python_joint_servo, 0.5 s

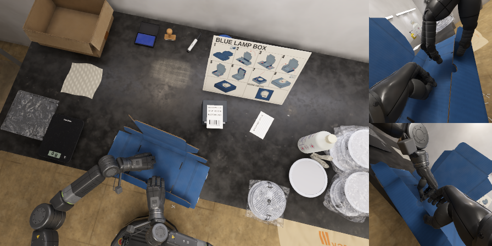R joints 61 27 -66 118 11 -75 58, 527 -4 63, 39 14 -91, 86 30 42, 36, tips 14 24 124, 21 74 126, 4 75 125, -13 75 122, -28 77 109. L joints 74 28 -67 73 95 -50 -38, 611 38 15, 9 -23 -97, -36 90 -24, 0, tips 15 -53 116, 24 -47 124, 4 -44 122, -13 -51 121, -28 -52 109. Torso joints 204. Base. Camera 601 -127 1113, 22 5 -97, 22 -98 0
right.servo_j([1.072, 0.476, -1.146, 2.062, 0.197, -1.306, 1.014])
right.gripper.move(0.036)
right.move_thumb(0.014, 0.024, 0.124)
right.move_index(0.021, 0.074, 0.126)
right.move_middle(0.004, 0.075, 0.125)
right.move_ring(-0.013, 0.075, 0.122)
right.move_little(-0.028, 0.077, 0.109)
left.servo_j([1.292, 0.487, -1.172, 1.269, 1.666, -0.876, -0.662])
left.gripper.move(0.000)
left.move_thumb(0.015, -0.053, 0.116)
left.move_index(0.024, -0.047, 0.124)
left.move_middle(0.004, -0.044, 0.122)
left.move_ring(-0.013, -0.051, 0.121)
left.move_little(-0.028, -0.052, 0.109)
torso.move(0.204)
base.move(0.000, 0.000, 0.000)

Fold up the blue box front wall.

right.servo_j([0.999, 0.486, -1.204, 2.234, 0.004, -1.391, 1.093])
right.move_thumb(0.015, 0.023, 0.124)
right.move_index(0.021, 0.075, 0.125)
left.servo_j([1.280, 0.485, -1.183, 1.261, 1.659, -0.877, -0.669])
left.move_thumb(0.010, -0.043, 0.119)
left.move_index(0.027, -0.053, 0.126)
left.move_middle(0.002, -0.051, 0.126)
